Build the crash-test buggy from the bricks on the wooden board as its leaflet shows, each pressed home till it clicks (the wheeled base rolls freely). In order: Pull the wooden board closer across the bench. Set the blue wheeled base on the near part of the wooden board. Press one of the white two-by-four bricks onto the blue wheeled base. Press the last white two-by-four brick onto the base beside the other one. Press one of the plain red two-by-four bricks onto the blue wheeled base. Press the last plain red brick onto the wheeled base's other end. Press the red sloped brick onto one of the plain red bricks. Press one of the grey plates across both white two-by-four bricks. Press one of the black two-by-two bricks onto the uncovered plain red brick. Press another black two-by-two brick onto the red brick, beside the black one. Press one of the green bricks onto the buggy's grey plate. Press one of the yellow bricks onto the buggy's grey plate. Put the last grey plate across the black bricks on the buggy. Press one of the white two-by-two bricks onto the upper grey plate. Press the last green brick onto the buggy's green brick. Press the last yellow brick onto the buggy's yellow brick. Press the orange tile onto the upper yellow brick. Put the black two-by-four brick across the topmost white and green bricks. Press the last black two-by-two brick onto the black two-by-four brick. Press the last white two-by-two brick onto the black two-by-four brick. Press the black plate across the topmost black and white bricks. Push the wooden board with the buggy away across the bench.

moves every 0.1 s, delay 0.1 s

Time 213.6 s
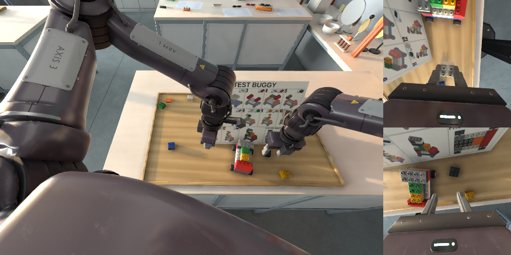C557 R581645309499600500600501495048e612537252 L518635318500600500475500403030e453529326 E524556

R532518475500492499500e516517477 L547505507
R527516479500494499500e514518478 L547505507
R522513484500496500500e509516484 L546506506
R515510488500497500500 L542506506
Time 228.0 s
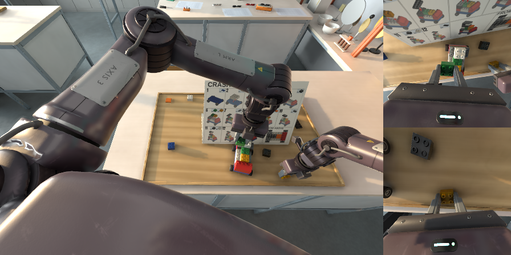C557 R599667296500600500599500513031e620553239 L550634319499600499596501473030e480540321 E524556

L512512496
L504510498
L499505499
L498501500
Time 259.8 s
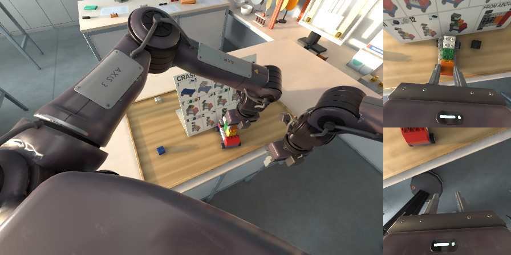C557 R571632296499600500599501516042e616535244 L544638339496597522598500518031e479539321 E524556

L498506499502500500500
hold
L499501499
hold
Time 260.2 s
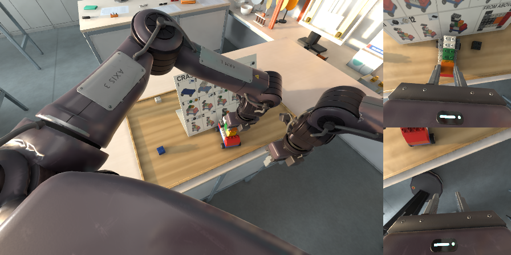C557 R571632296499600500599501516042e616535244 L544640339496597525598500518031e481540321 E524556

hold
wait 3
L498502500
L498505500
L498505500
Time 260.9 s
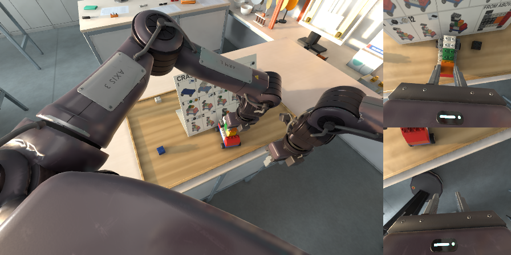C557 R571632296499600500599501516042e616535244 L544641339496597525598500518031e481540321 E524556

L499503500
hold
L498500499
hold
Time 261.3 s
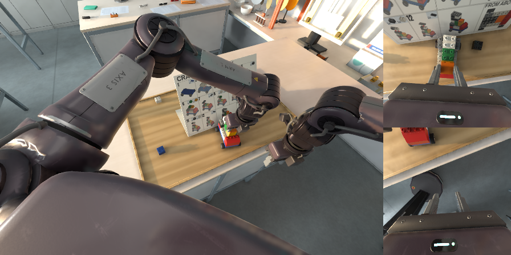C557 R571632296499600500599501516042e616535244 L544643339496597525598500518031e481542321 E524556

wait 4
L499500499
hold
L499501500
L498503500
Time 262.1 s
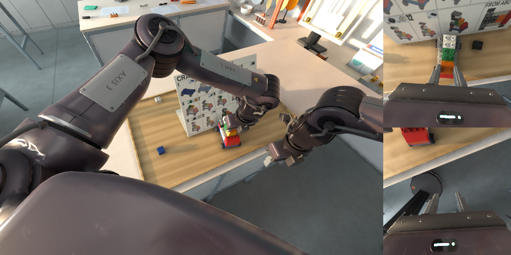C557 R571632296499600500599501516042e616535244 L544643339496597525598500518031e481542321 E524556

L498506499
L498508499
L498512499
L498515499e506508498
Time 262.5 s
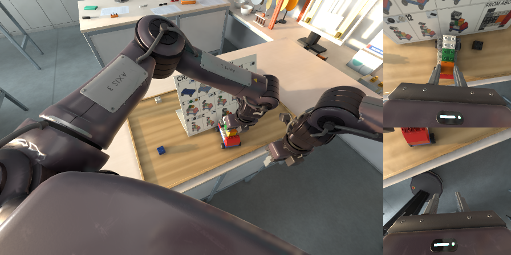C557 R571632296500600500599500516042e616536245 L544644340496597525598499518031e482542321 E524556

L498514499e505506498
hold
hold
hold
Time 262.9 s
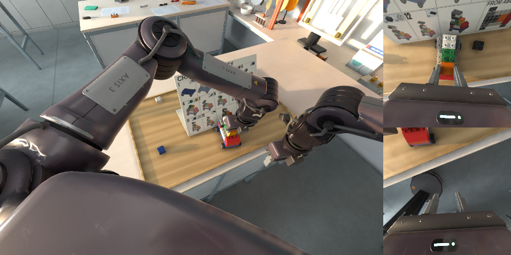C557 R572632297500600500599500516042e616536245 L545645340496597526598499518031e483543321 E524556

hold
hold
L499505499
L499501499499501500511
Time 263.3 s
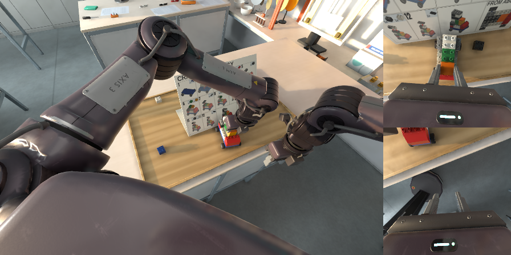C557 R572632297500600500599500516042e617536245 L544645340496597526598499518031e483543321 E524556

L499500499
L499499499
hold
hold
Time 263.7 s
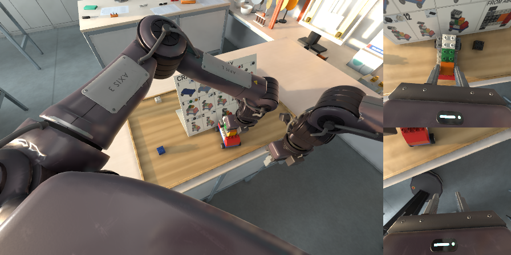C557 R571632296499600500599501516042e616535244 L544645340496597525598500518042e482542320 E524556

hold
hold
hold
hold
L498489499499500500500
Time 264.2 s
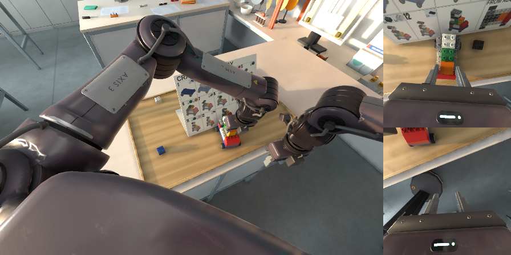C557 R571632296499600500599500516042e616535244 L544645340496597525598500518042e482542321 E524556

L498481499498500500500
L498486501493500498500
L497496501487500497500
L497500502486500497500
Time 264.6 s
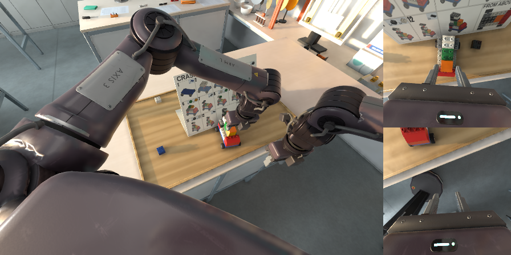C557 R571632296499600500599501516042e616535244 L544640340497598520598500518042e479540322 E524556

L498501501489500498500
L498500500493500499500
L499500499496500499500
L499500498497500499500
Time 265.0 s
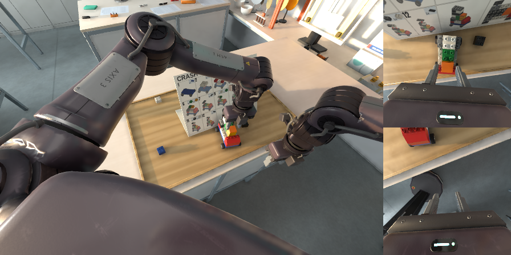C557 R571632296499600500599501516042e616535244 L544640340500600503598500518042e477542323 E524556

hold
L498499500
hold
L498500499500500500465
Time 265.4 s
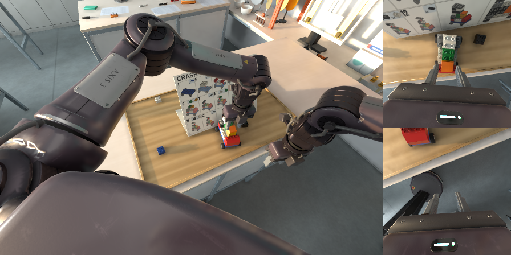C557 R571632296499600500599500516042e616535244 L544640340501600500598499518042e476542323 E524556

hold
hold
hold
hold
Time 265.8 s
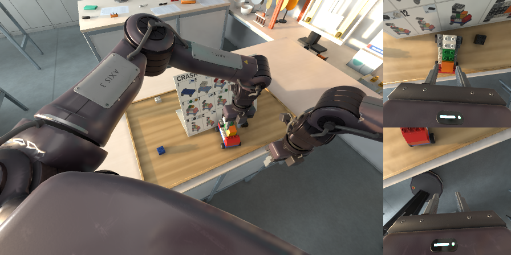C557 R571632296499600500599501516042e616535244 L544640340500600500598500518042e476542323 E524556

hold
hold
hold
hold
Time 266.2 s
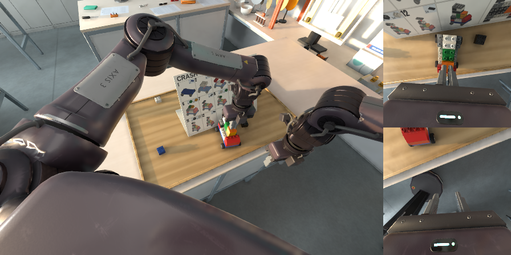C557 R571632296499600500599501516042e616535244 L544640340500600500598500518004e476542323 E524556

hold
L499505499
L499511499
L498512499
L498509500
